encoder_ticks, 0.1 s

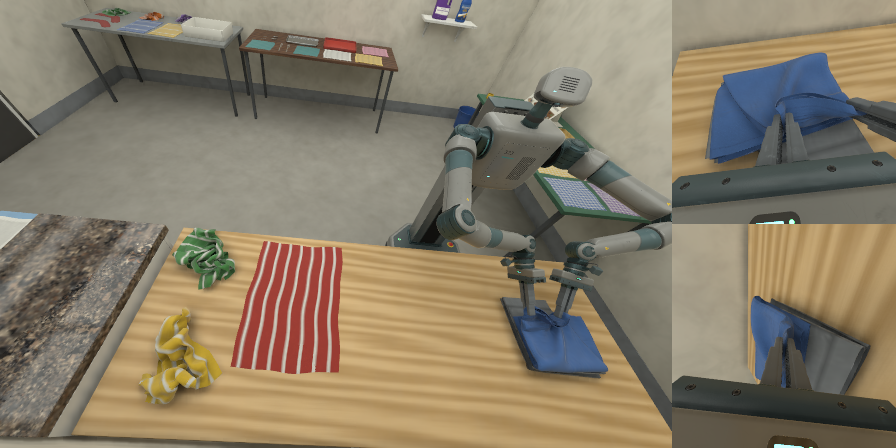R joints 81 17 -109 113 -164 79 19, 673 26 887, 81 17 -57, -58 1 -82, 6. L joints 88 42 -115 121 19 -61 103, 674 152 886, 74 -18 -65, -14 -98 12, 7. Torso joints 697. Base. Camera 1051 -793 1752, -63 5 -77, -5 99 11
2974,2247,808,3336,186,2949,2268,6,3047,2523,743,3429,2265,1355,3218,7,697,0,0,2048

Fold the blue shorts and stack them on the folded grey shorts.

3008,2221,729,3361,174,2968,2353,5,3024,2527,732,3459,2220,1325,3245,8,697,0,0,2048
